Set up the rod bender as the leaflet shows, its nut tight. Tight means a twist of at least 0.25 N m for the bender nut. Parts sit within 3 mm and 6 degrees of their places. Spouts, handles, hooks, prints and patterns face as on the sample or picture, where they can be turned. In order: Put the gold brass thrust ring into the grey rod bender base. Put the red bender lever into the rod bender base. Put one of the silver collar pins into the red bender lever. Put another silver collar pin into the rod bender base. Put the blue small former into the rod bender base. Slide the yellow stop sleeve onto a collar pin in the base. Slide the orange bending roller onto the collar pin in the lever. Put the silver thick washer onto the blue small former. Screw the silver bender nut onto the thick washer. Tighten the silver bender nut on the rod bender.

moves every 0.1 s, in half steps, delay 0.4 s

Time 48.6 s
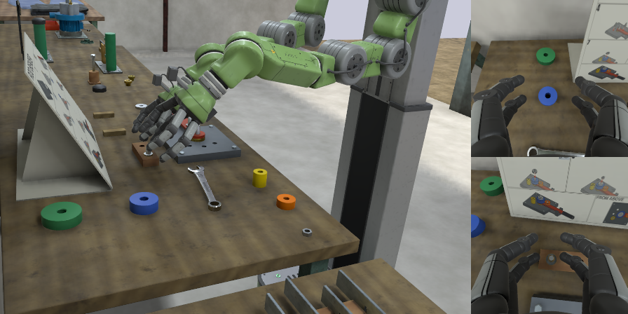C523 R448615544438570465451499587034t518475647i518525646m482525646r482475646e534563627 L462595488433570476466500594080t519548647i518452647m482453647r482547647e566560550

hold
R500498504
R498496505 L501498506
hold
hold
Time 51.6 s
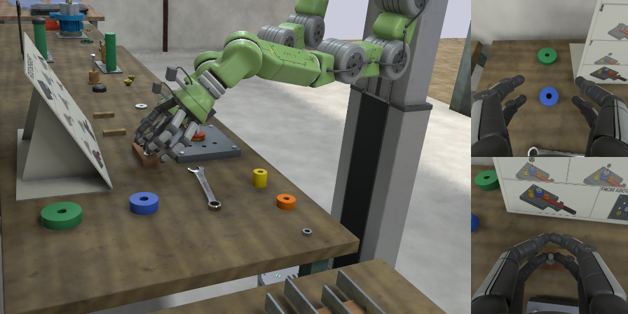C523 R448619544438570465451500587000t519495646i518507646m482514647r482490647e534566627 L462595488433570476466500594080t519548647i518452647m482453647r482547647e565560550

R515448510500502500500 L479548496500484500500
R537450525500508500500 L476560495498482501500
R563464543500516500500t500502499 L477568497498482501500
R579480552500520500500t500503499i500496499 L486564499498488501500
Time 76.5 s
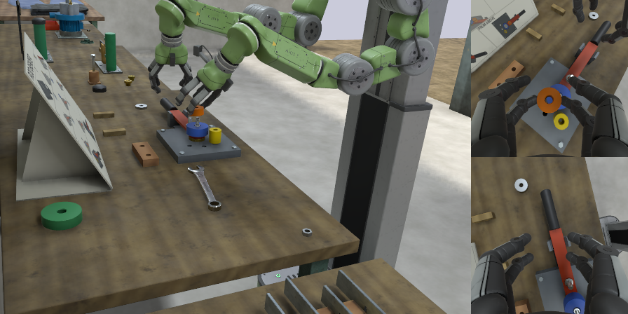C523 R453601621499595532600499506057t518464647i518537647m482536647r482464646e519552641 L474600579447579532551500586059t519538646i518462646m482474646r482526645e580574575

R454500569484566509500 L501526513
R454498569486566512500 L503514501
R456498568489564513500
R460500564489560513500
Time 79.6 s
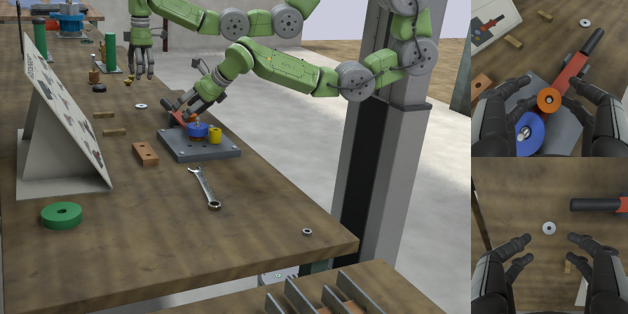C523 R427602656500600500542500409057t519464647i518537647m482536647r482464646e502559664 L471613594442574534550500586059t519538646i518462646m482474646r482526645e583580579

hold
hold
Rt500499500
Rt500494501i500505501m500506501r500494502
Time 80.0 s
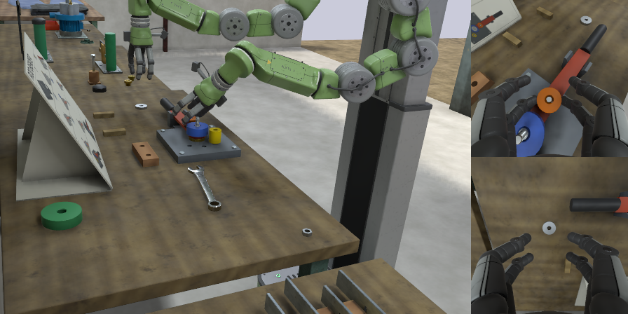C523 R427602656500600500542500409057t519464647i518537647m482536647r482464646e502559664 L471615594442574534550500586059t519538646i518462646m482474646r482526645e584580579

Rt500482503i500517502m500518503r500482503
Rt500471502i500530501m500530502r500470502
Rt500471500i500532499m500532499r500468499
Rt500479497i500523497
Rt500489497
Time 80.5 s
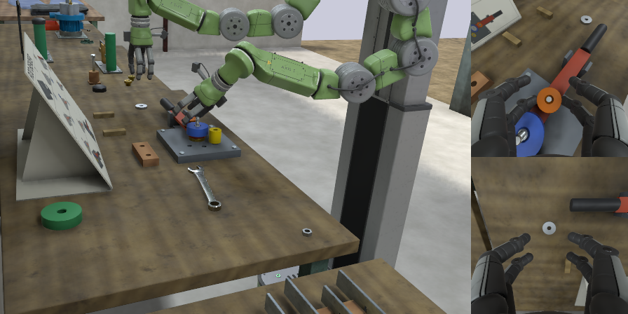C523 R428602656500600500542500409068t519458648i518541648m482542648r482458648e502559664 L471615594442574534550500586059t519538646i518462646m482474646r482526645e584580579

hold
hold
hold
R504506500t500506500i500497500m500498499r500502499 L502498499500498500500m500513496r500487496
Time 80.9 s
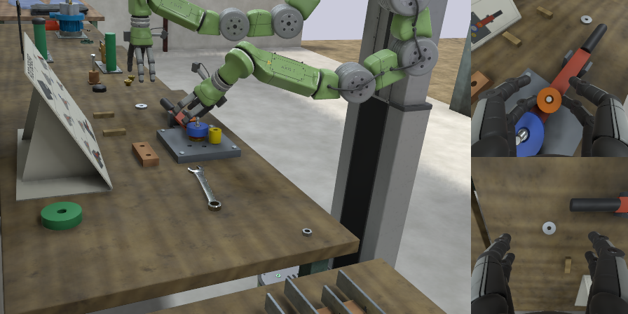C523 R427602656500600500542500409126t519428647i518573647m482572647r482428647e502559664 L471615594442574534550500586059t519538646i518462646m482474646r482526645e584580579

R504514500t500512500i500491500m500492499r500508499 L502498499500496500500m500505499r500495499
R502522499t500512500i500488500m500489499r500511499e500504500 L503498498501496502500m500499500r500501500e500510500
R502524499t500510500i500488500m500489500r500511500 L503494498501496502500t500502500i500498500m500499500r500501500
R504524500t500507500i500489500m500488500r500512500 L502484499t500503500i500497500m500498500r500502500
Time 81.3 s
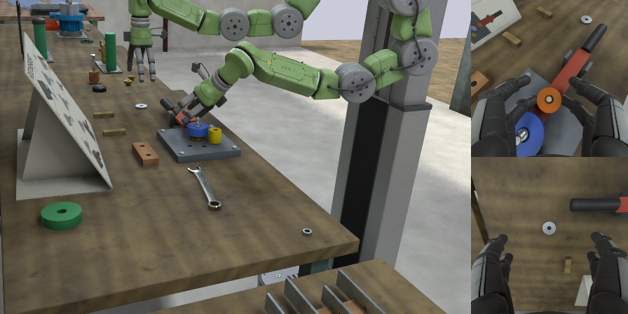C523 R428603656500600500542500409126t519427647i518573646m482573647r482427647e502560664 L471615594442574533550500587059t519538646i518462646m482474646r482526645e584580579

R504524500t500505500i500488500m500488500r500512500 L503472498499498498500t500504500i500496500m500498500r500502500
R504526500t500504500i500488500m500488500r500512500 L508458486497496495500t500505500i500495500m500494500r500507500
R503524498t500505500i500488500m500488500r500512500 L516448468497494490500t500502500i500497500m500488500r500512500
R504524500t500507500i500488495m500488495r500512495 L527450441493488483500t500499500i500500501
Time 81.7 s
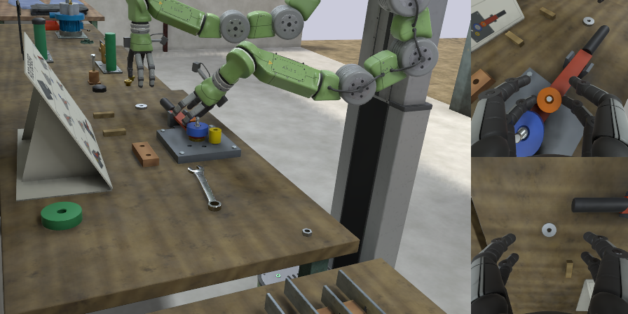C523 R427608656500600500542500409102t519441647i518559647m482560647r482440647e503562664 L471614593441574532548500588062t519539646i518461646m482472646r482528646e584581579

R502524499t500508499i500488490m500488490r500512490 L537462418489482476500t500498500i500502500r500507501
R502526499t500509500i500488485m500487485r500513485 L542474408489480472500i500502500
R502524499t500509496i500491488m500493490r500507490 L545482404489480472500
R504524500t500509492i500497493m500496493r500504493 L546488401489480472500r500501500
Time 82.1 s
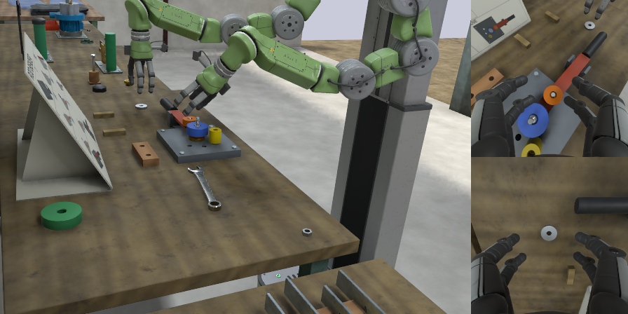C523 R428614656500600500542500409081t519447647i518545646m482545646r482455646e503565664 L474604586445579526543500590069t519542646i518457647m482463646r482537646e583576578

R504524500t500509489i500498497m500498497r500502497 L546492401492480473500
R504524500t500510488i500501500m500501500r500499500e500504500 L549494404494480473500e479484475
R503524501t500512496i500491497m500492497r500508497e500496500 L551494403493480474500e480492472
R503526501t500498502i500499500m500499500r500501500 L551496403495480478500e484486472
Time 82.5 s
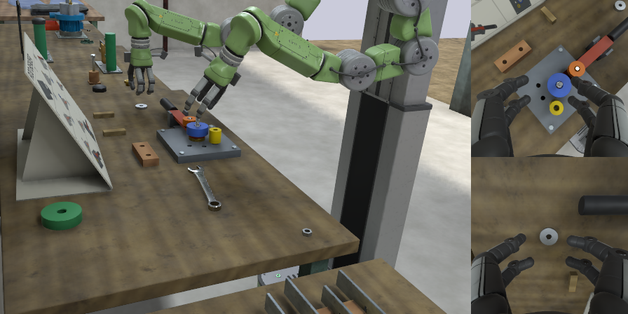C523 R428620656500600500542500409056t518459643i518531631m482532632r482468632e504567664 L483600565459590513529500596066t519541646i518459647m482460646r482540647e581569575

R503524501t500499499m500500499r500500499 L554498404497480479500
R504522500t500501498i500497500m500497499r500503499 L556500407496480481500
R503516498t500502494i500502500m500502500r500498500 L557500409497480483500
R503510498i500502500 L558500408498480485500
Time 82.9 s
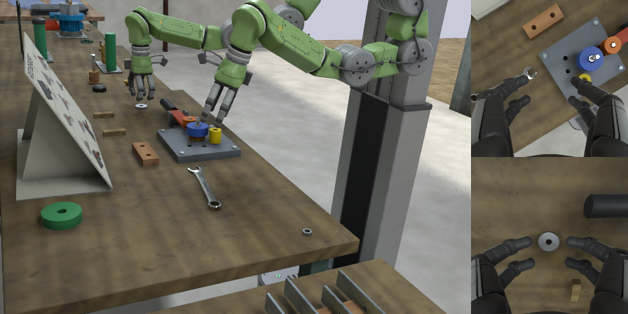C523 R428626656500600500542500409041t518470635i518527630m482528630r482472630e504568664 L494599544474596504514499599066t519541646i518459647m482460646r482541647e578566569

L559500410499480487500
R503498501 L560502411499480489500e501496465
L562502410500480491500
L563502412500480491500
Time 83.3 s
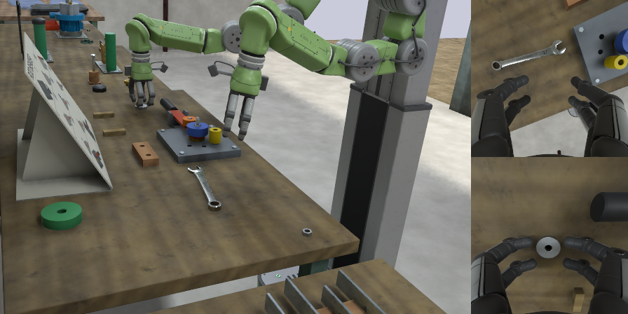C523 R428630656500600500542500409044t518469631i518529630m482529630r482471630e505569664 L507599524486599501499499600066t519541646i518459647m482460646r482541646e578561563

L561502413499480494500
L564504414499482494500
L564502414499482494500
L564504414500480496500
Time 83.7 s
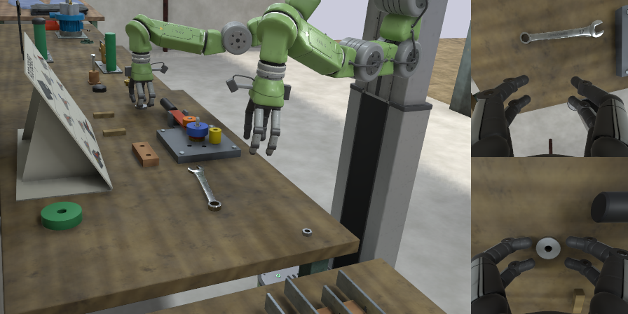C523 R428630656500600500542500409046t518469630i518531630m482531630r482469630e505570664 L520600504493600500484499599066t519541646i518459647m482460646r482541646e579559555

L563504417500480496500
L558502424500484496500
L553500434499486498500
L536500454499490498500
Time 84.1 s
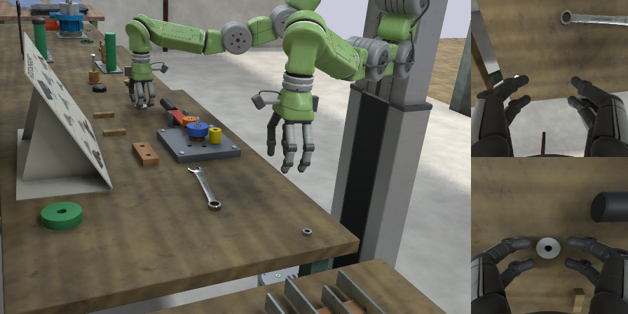C523 R428630656500600500542500409046t518469630i518531630m482531630r482469630e505570664 L534601485497600500469499595066t519541646i518459647m482460646r482541646e580557545

L522500474499494498500
L510498490
hold
hold
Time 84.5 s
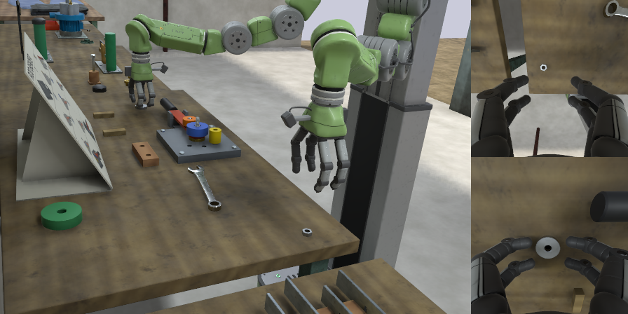C523 R428630655500600500542500409046t518469630i518531630m482531630r482469630e505570664 L545602470500600501460499591066t519541646i518459647m482460646r482541646e582555536

hold
hold
hold
R501498502 L501500502500498500500
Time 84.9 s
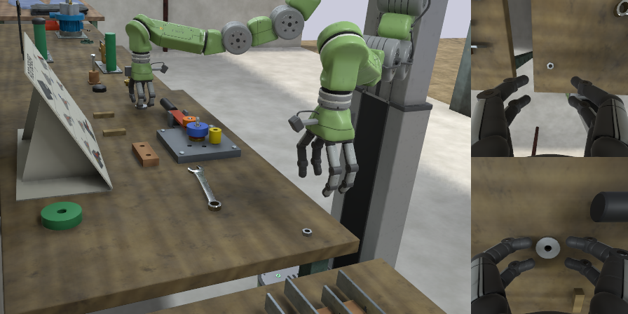C523 R428630655500600500542500409046t518469630i518531630m482531630r482469630e505570664 L546602469500600501459500591066t519541646i518459647m482460646r482541646e582554535

hold
R502500503 L500498504
hold
hold
hold
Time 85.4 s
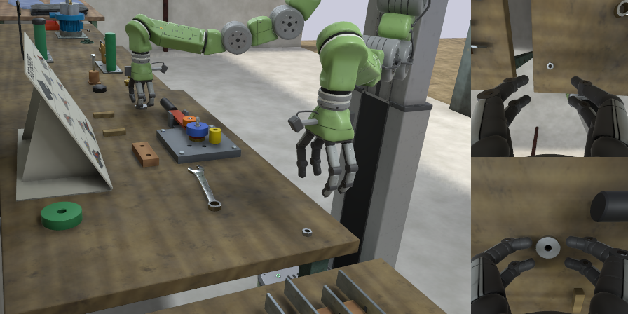C523 R428630655500600500542500409046t518469630i518531630m482531630r482469630e505570664 L546602469500600501458500591066t519541646i518459647m482460646r482541646e582554535

R502506503
R500514504
R500514504
R500512504
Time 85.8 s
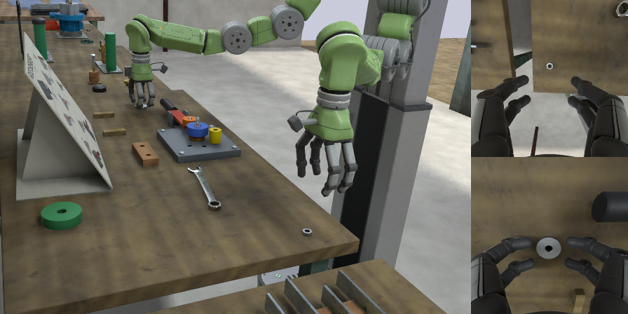C523 R428630656500600500542500409046t518469630i518531630m482531630r482469630e505570664 L545602469500600500458500591066t519541646i518459647m482460646r482541646e582554535

hold
hold
Rt500502500i500498500m500498500r500502500
Rt500504500i500495500m500495500r500505500
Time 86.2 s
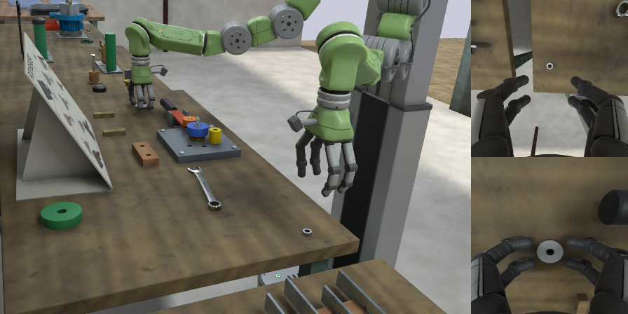C523 R427633656500600500542500409046t518469630i518531630m482531630r482469630e504571665 L545602469500600500458500591066t519541646i518459647m482460646r482541646e582554535

Rt500504500
Rt500505500i500495500m500495500r500505500
Rt500504500i500496500m500496500r500504500
Ri500496501m500496501r500504501
Rt500502501i500496501m500496501r500504501
Rt500503501i500496501m500496501r500504501
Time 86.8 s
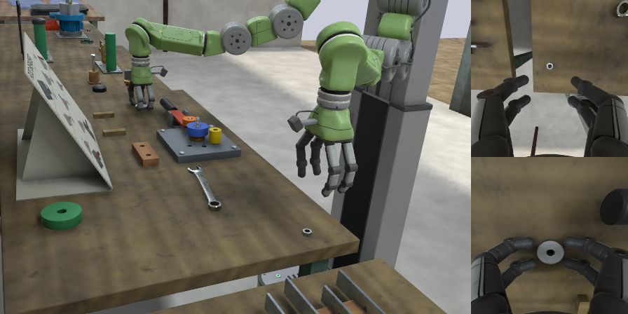C523 R427633656500600500542500409039t518472630i518527630m482527630r482473630e504571665 L545602469500600501458500591066t519541646i518459647m482460646r482541646e582554535

Rt500503500i500495500m500495500r500505500
Rt500504500i500495500m500495500r500505500
Rt500504500i500495500m500495500r500505500
Ri500500501m500495500r500499500
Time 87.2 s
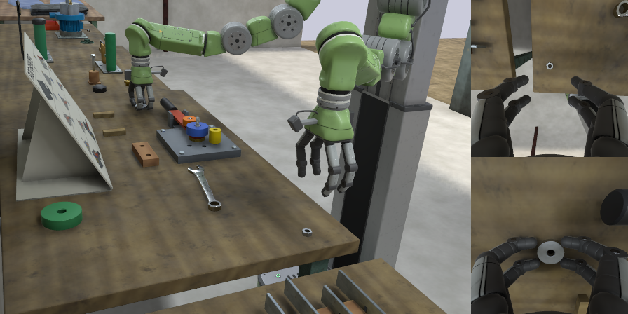C523 R427633656500600500542500409031t518476631i518523631m482523631r482478631e504571665 L546602469500600500458500591066t519541646i518459647m482460646r482541646e582554535

Rt500504500i500501500m500501500r500499500
Rt500500499i500497499m500497499r500504499
Rt500503497i500492496m500493496r500509496
Rt500505496i500488494m500489494r500512494
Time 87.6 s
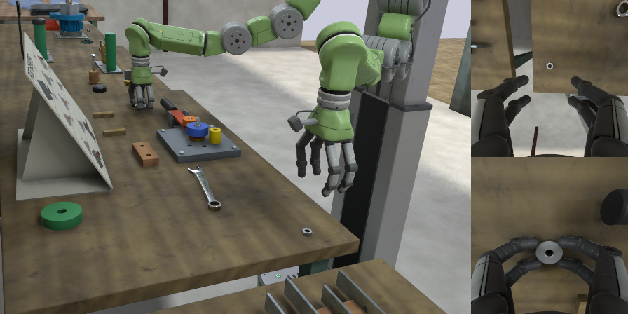C523 R427633656500600500542500409023t518480631i518519631m482518631r482481631e504571665 L545602469500600501458500591066t519541646i518459647m482460646r482541646e582554535

Rm500489495
Ri500491496m500491496r500510496
hold
hold
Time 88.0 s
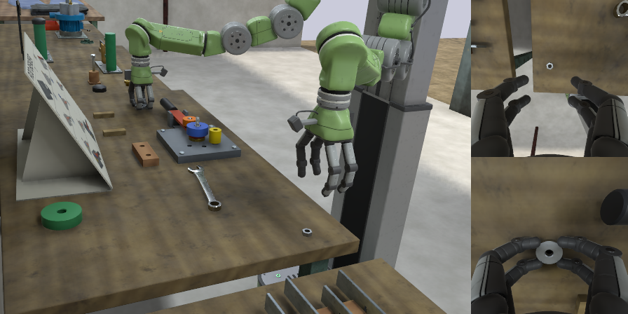C523 R427633656500600500542500409021t519481630i518518630m482517630r482482630e504571665 L545602469500600500458500591066t519541646i518459647m482460646r482541646e582554535

R503488501
R505472497
R513452482
R526440465
